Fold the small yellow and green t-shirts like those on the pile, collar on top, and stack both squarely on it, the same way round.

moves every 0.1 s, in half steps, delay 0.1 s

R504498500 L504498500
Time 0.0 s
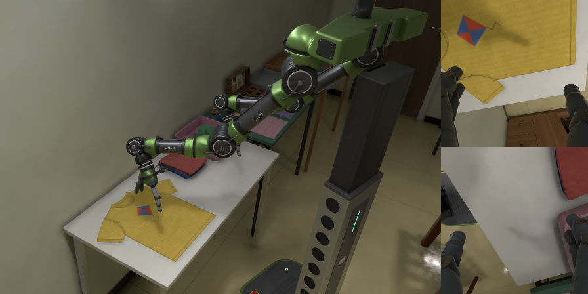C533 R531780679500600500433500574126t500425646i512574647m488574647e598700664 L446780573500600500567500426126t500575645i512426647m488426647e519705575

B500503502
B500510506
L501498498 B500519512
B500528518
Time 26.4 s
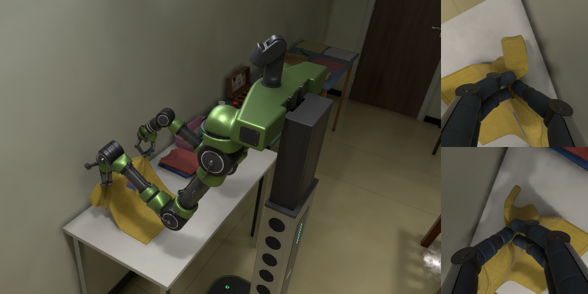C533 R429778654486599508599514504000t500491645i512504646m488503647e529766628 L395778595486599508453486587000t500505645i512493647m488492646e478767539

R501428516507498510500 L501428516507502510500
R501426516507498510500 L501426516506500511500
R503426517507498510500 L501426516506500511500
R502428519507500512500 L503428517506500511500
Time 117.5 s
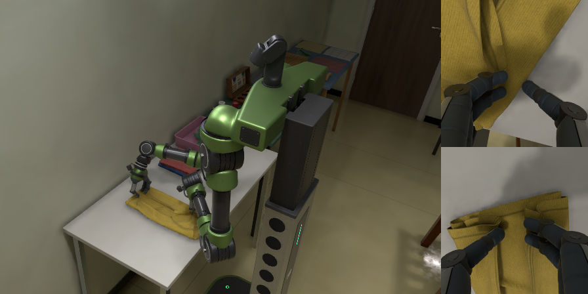C533 R427822632503600504559495580024t500479645i512520646m488520647e520762626 L494821608504600505514494599018t500519646i512483647m488483646e519775507

R527452517494508504500 L505458494502496501500
R543448522494510504500 L503454488500496500500
R555450528496514505500 L503458484500494500500
R571460533497516501500 L499468478500492500500
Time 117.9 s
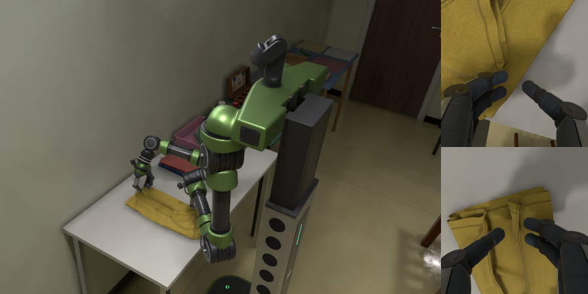C533 R431816635501600501563498578024t500479645i512520646m488520647e525764627 L495815607503600506512493599018t500519646i512483647m488483646e519775506

R580472533500518500500 L498480471500492500500
R586480529500518500500 L493488464498492499500
R587486525500516500500 L489492457498492499500
R588488524500516500500 L484494453498492499500
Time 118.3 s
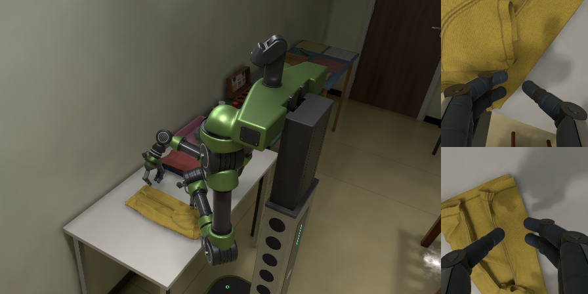C533 R443810640500600500570500571024t500479645i512520646m488520647e537770626 L494811603503600507508493599018t500519646i512483647m488483646e521774503

R592490521501516498500 L482496448
R593492519501516498500 L481496445499494502500
R592492516500516500500 L479496442497494501500
R592492512500514500500 L478498439497492501500
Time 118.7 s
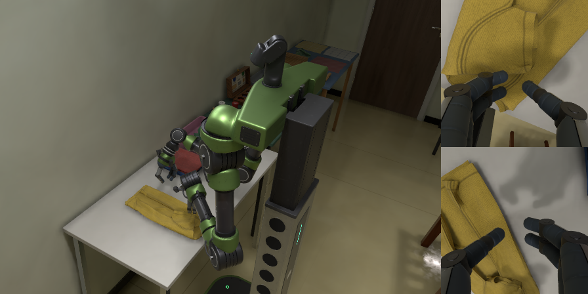C533 R458808644500600501576500565024t500479645i512520646m488520647e550774624 L491810595504600506504494600018t500519646i512483647m488483646e525773497

R592494512500514500500 L474498437497494501500
R592494510501514498500 L473498435496494503500
R593496508501514498500 L471498434496494503500
R594496506501514498500 L470498431496494503500
